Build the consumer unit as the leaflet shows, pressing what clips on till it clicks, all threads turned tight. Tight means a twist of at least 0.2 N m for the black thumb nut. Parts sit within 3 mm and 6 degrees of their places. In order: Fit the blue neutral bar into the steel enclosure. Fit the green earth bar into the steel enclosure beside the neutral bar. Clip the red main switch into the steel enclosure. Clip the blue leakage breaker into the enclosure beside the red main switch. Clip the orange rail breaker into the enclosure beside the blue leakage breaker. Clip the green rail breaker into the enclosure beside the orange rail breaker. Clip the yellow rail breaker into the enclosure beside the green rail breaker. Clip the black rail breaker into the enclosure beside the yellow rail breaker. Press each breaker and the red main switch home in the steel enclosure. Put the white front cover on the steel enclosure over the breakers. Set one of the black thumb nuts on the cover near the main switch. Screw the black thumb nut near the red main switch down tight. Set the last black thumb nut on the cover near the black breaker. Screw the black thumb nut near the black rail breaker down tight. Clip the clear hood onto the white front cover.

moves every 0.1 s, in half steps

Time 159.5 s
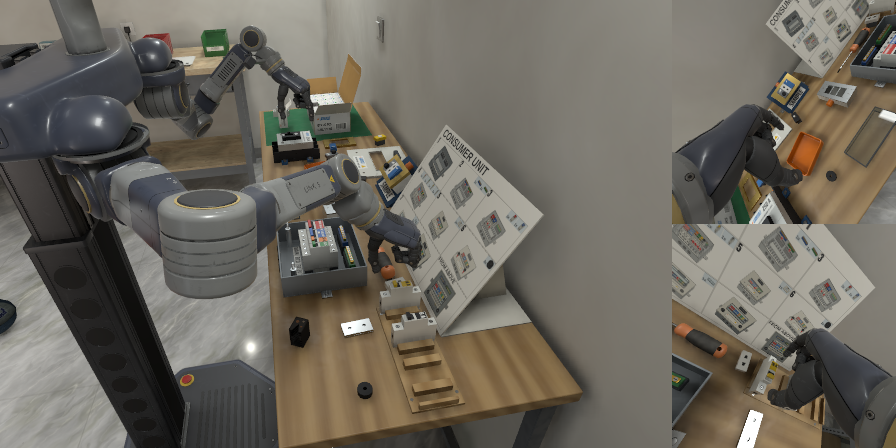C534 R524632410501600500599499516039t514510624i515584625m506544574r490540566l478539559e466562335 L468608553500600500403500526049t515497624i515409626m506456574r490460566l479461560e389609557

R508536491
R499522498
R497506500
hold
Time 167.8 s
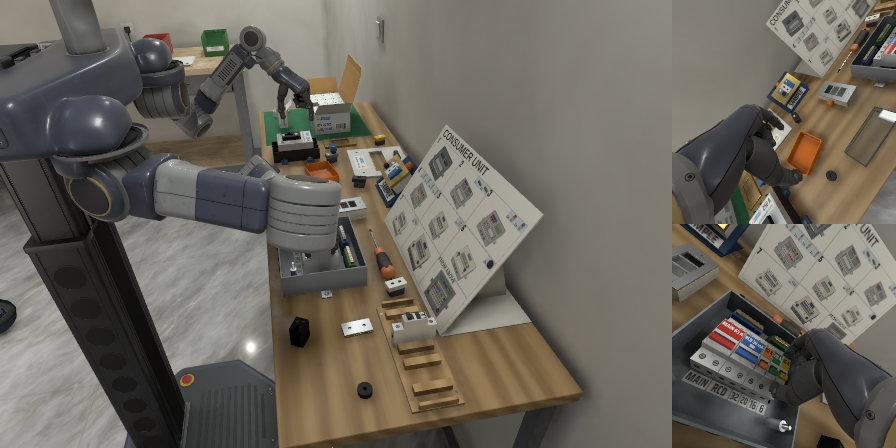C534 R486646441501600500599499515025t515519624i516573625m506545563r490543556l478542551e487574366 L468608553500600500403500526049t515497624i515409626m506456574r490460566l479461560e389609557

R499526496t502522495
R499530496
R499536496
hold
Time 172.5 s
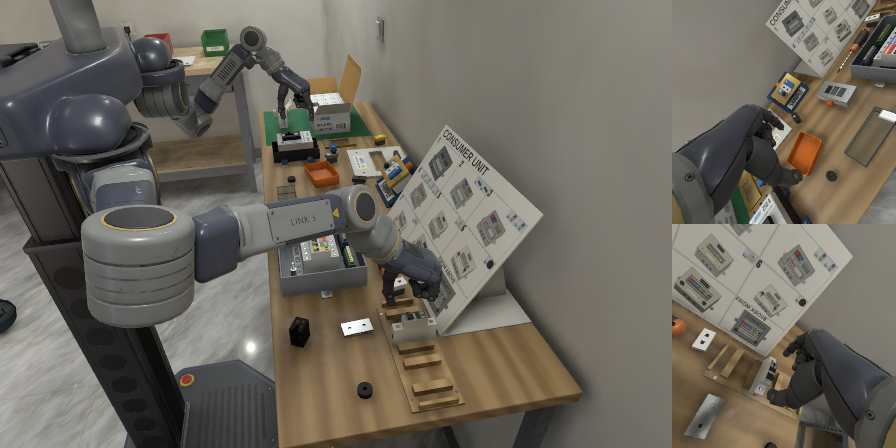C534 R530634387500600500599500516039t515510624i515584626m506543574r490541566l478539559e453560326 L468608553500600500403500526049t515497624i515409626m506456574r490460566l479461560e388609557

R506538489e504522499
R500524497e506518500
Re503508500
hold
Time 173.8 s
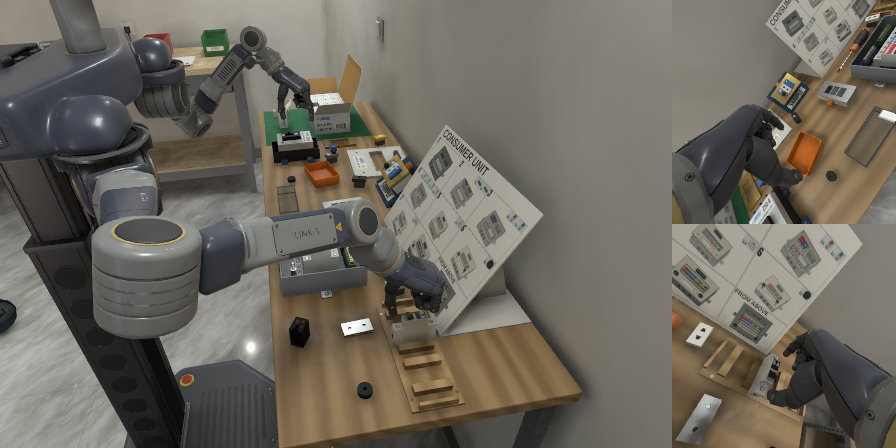C534 R530638387500600500599500516039t515510624i515584626m506543574r490541566l478539559e454563326 L468608553500600500403500526049t515497624i515409626m506456574r490460566l479461560e388609557

R501516502500498500500
R504534505
R504540505500498500500
R501534502
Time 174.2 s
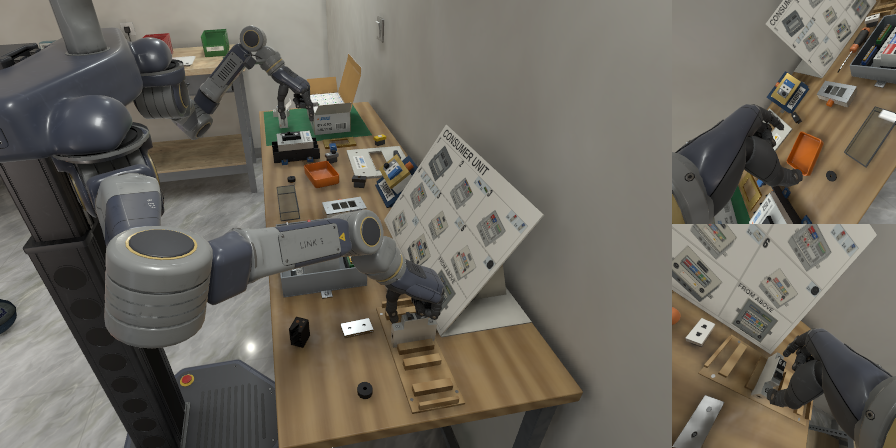C534 R531644387500600500599500517039t515510624i515584626m506543574r490541566l478539559e455568326 L468608553500600500403500526049t515497624i515409626m506456574r490460566l479461560e388609557

R497520500
R496506498500500500500
hold
hold
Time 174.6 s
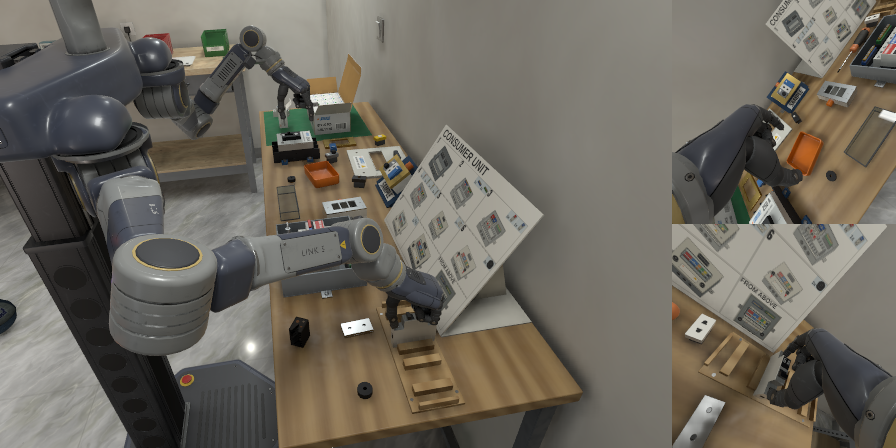C534 R531646387500600500598500517040t515510624i515585625m506543574r490541566l478539559e455570326 L468608553500600500403500526049t515497624i515409626m506456574r490460566l479461560e388609557

Rt499504500i500496500
Rt499505500i500495500
hold
Rt500504500i500495500
Ri500495500
Rt500503500i500495500
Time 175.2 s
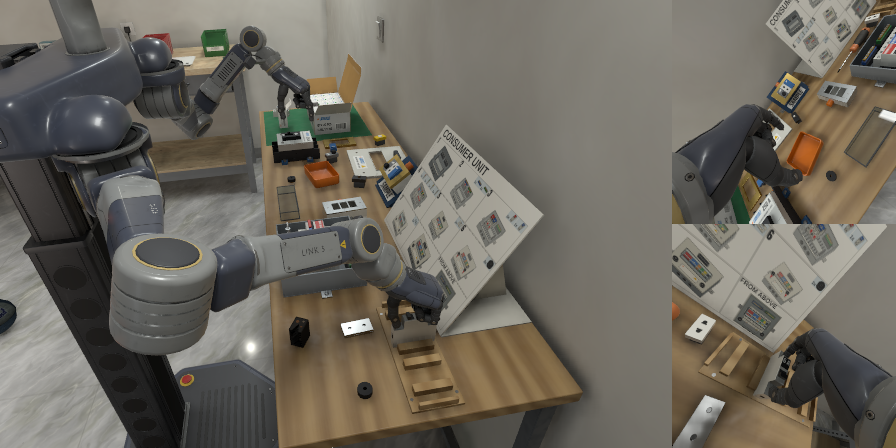C534 R531646387500600500598500517033t515514624i514580626m506543574r490541566l478539559e456569326 L468608553500600500403500526049t515497624i515409626m506456574r490460566l479461560e388609557

Rt500504500i500495500
Ri500495500
Rt501504500i501495500
Rt501504500i501494500
Rt500504500
R497502500t500504500i500497500
Rt500501500
Rt501508498i501490498m500500499r500500499
Rt501516497i502482496m500500497r500500497l501500497
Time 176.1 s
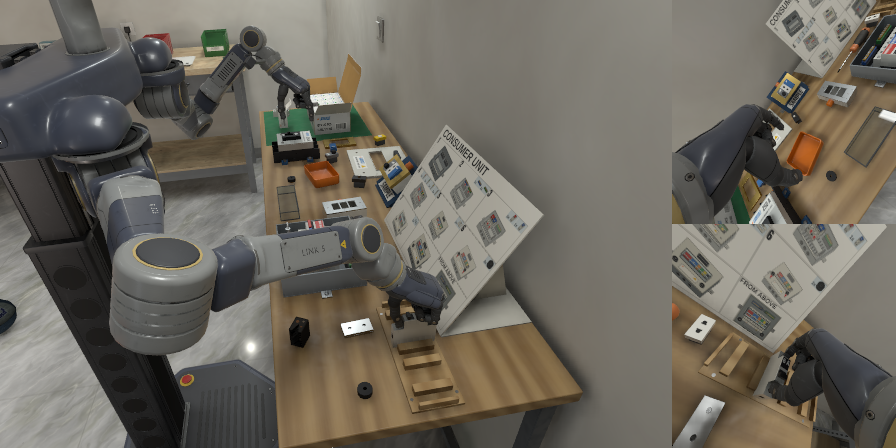C534 R531646387500600500598500517025t515519624i515575625m506543574r490541565l478539559e456569326 L468608553500600500403500526049t515497624i515409626m506456574r490460566l479461560e388609557

Rt502522495i503477494
Rm500500497r500500497
Ri503478495m500500497r500500497l501501498
Rm500500497l501501498
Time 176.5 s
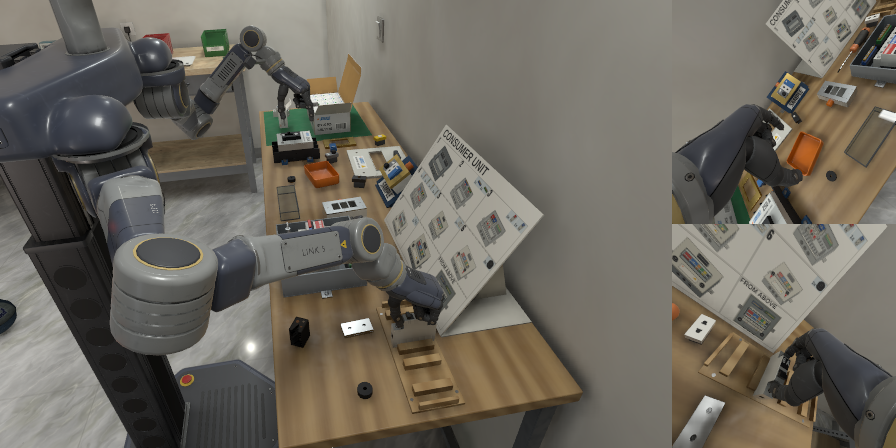C534 R531646387500600500598500517024t515520624i515574625m506544569r490541561l479540555e456569326 L468608553500600500403500526049t515497624i515409626m506456574r490460566l479461560e388609557

Rm500500497r500500497l500500498
Rm500500497l500500498
R497498500m500500497r500501497l500500498
R497478500e503478503
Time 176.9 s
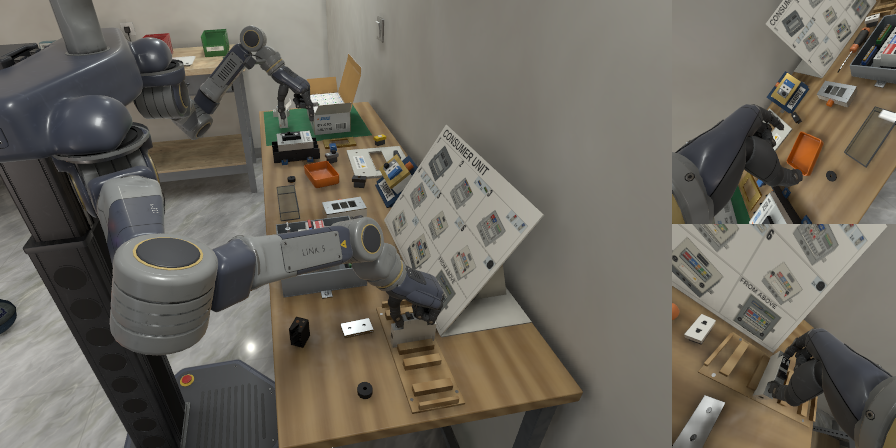C534 R531646387500600500598500517024t515520624i516574625m506544566r490541558l479540553e456569326 L468608553500600500403500526049t515497624i515409626m506456574r490460566l479461560e388609557

R497450500m500500497r500501498l500501498
R497422500
R496404501e489442502
R485404516m500502499r500501499e486454499
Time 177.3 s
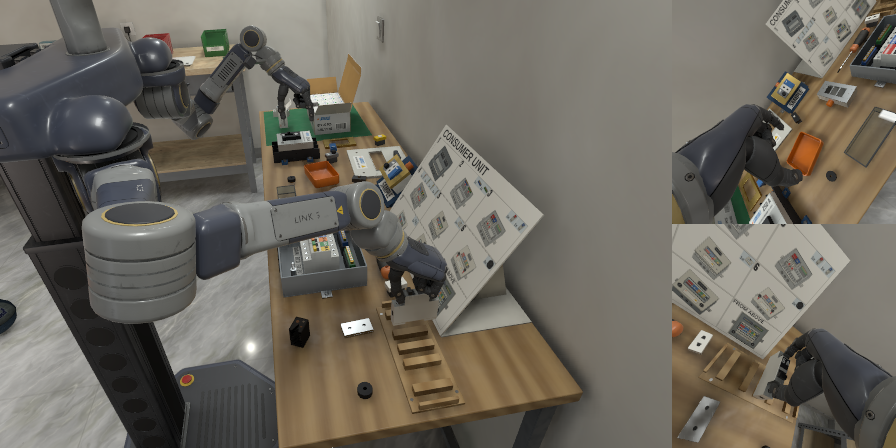C534 R531628388500600500599500517024t515519624i516574625m506544563r490542557l478541551e453559326 L468608553500600500403500526049t515497624i515409626m506456574r490460566l479461560e388609557

R469416532e492478499
R449444551e503504500
R435472569e518512508
R427490578
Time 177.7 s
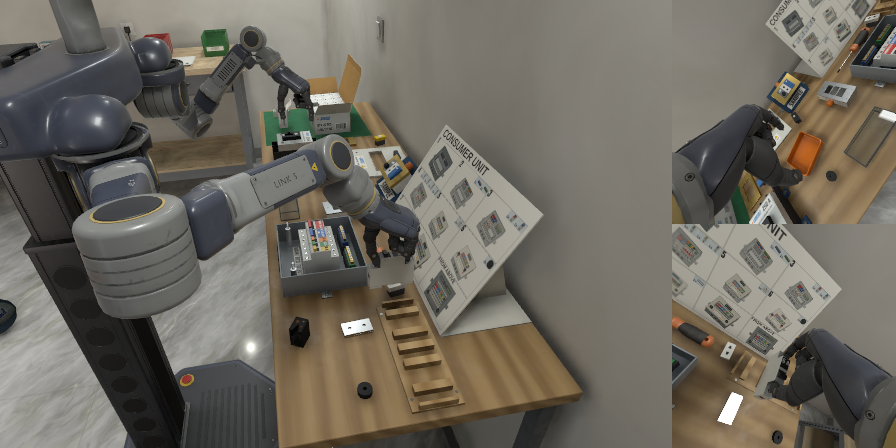C534 R519618401500600500598500517025t515519624i516574625m506546563r490542556l478541551e454557326 L468608553500600500403500526049t515497624i515409626m506456574r490460566l479461560e388609557

R423496579500502500500e541516523
R423498579e553526534
R424500581e563514549
R424500581e569496565
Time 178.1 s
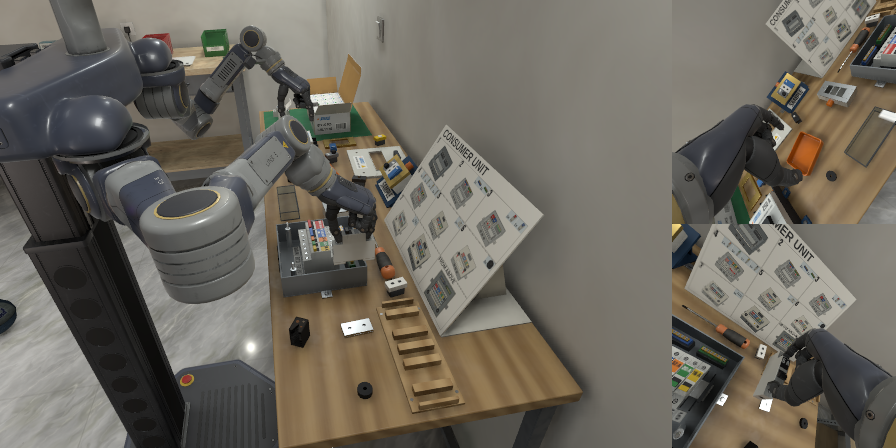C534 R502618418500600500599500516025t515519624i516574625m506546563r490542556l478541551e464561334 L468608553500600500403500526049t515497624i515409626m506456574r490460566l479461560e388609557

R425502578e569490575
R431520570e567504585
R441540561e562520584
R460562540e543532566
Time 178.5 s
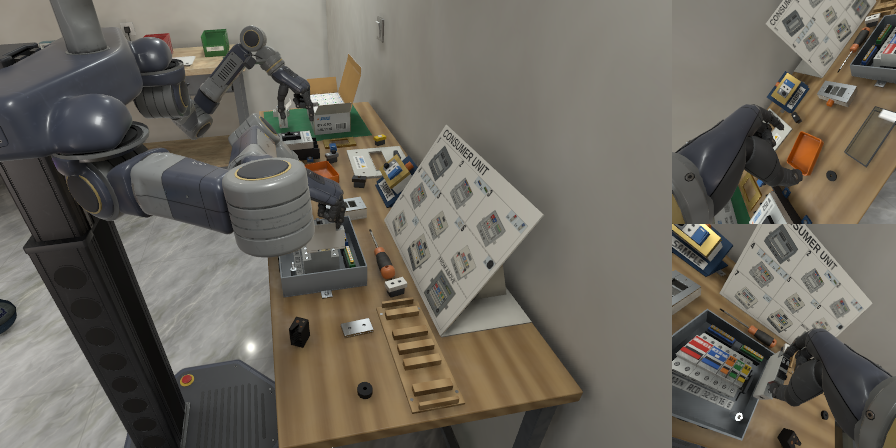C534 R489624433501600500599499517025t515519624i516574625m506546563r490542556l478541551e479561351 L468608554500600500403500526049t515497624i515409626m506456574r490460566l479461560e388609557

R479576518e525542542
R491568505e513538521
R496550498
R497526497
